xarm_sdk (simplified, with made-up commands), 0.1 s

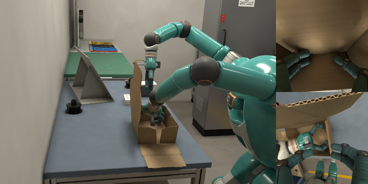R 520 -124 170, 1 29 -96, -6 -95 -29, 41, tips 0 -29 131, 12 29 134, -12 29 134. L 522 -109 23, 6 -69 -72, 99 -2 10, 60, tips 0 39 137, 12 -37 138, -12 -38 139. Base. Camera 696 1137 566, -9 -95 -31, -100 8 5
right.set_servo_cartesian([519.8, -123.6, 169.6, -163.0, 0.4, -3.8])
right.set_gripper_position(274)
right.move_thumb(0.0, -29.1, 131.5)
right.move_index(11.5, 28.8, 134.1)
right.move_middle(-11.5, 28.6, 133.9)
left.set_servo_cartesian([522.3, -108.6, 23.1, 171.9, 43.4, 83.1])
left.set_gripper_position(402)
left.move_thumb(0.0, 39.0, 137.3)
left.move_index(11.5, -37.2, 137.7)
left.move_middle(-11.5, -38.2, 138.6)
base.move(0.0, 0.0, 0.0)

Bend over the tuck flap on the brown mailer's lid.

right.set_servo_cartesian([520.8, -114.0, 203.5, -155.3, 3.6, -8.9])
right.set_gripper_position(554)
right.move_thumb(0.0, -54.9, 145.3)
right.move_index(11.5, 50.8, 146.0)
right.move_middle(-11.5, 51.6, 145.8)
left.set_servo_cartesian([520.7, -110.4, 13.8, 171.2, 43.2, 82.7])
left.set_gripper_position(428)
left.move_thumb(0.0, 38.9, 137.3)
left.move_index(11.5, -43.2, 140.7)
left.move_middle(-11.5, -40.1, 138.8)
